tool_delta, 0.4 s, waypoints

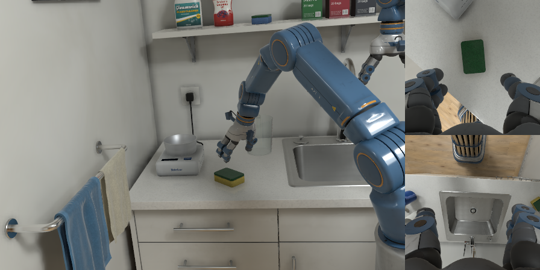R 507 235 1175, 0 100 0, -99 0 13, 115, tips 0 -72 116, 15 70 117, -15 70 117. L 77 475 1320, -24 93 28, 80 2 61, 87, tips 0 56 116, 15 -54 117, -15 -54 117. Camera 1514, -2 30 95, 100 8 0

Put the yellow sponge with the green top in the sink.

L501503560499500501501t500499500i500501500m500501500
